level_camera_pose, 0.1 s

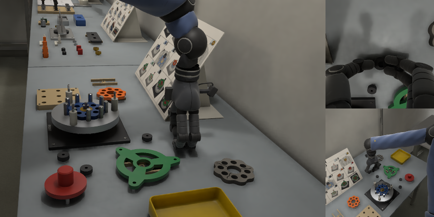R 79 447 791, 0 100 1, 23 1 -97, 23, tips 0 -24 158, 15 21 160, -15 21 160. Base. Camera 450, 3 41 91, 100 -8 0
R520612448500600501523501403023t500500500i500500500m500500500 B500500500

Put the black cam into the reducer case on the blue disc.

R520612448500600501523501403008t500503499i500498499m500498499
